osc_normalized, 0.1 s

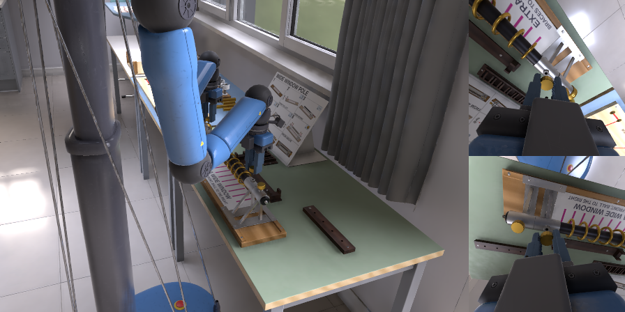R 321 78 180, 0 0 -100, -62 78 0, 24. L 207 482 178, 0 0 -100, -79 61 0, 24. Base. Camera 112 -982 781, 12 88 -46, 99 -12 4

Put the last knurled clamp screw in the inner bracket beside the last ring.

[0.001, -0.001, -0.037, 0.000, 0.000, 0.000, 0.62, 0.000, -0.001, -0.031, 0.000, 0.000, 0.000, 0.66, 0.000, 0.000, 0.000]
